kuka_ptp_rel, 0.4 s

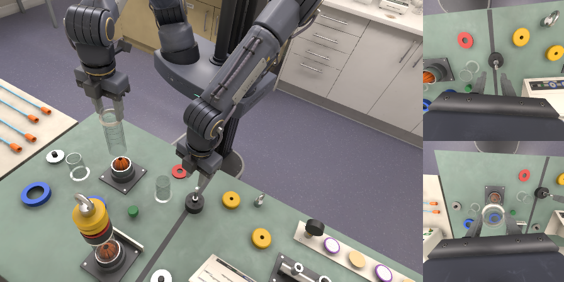R joints -35 58 -8 51 -10 81 16, 554 64 277, 0 0 -100, -29 96 0, 49. L joints 10 34 -1 94 -25 51 4, 488 307 155, 0 -1 -100, 1 100 -1, 32. Torso joints 572. Camera 824 531 762, -58 -34 -74, -61 78 12

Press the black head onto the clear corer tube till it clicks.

R: PTP_REL {A1 0.05, A2 1.32, A3 0.05, A4 0.36, A5 0.01, A6 -1.66, A7 0.41}
R: GRIP(37.0)
L: PTP_REL {A1 0.78, A2 1.27, A3 -0.86, A4 0.46, A5 -0.39, A6 -2.00, A7 0.42}
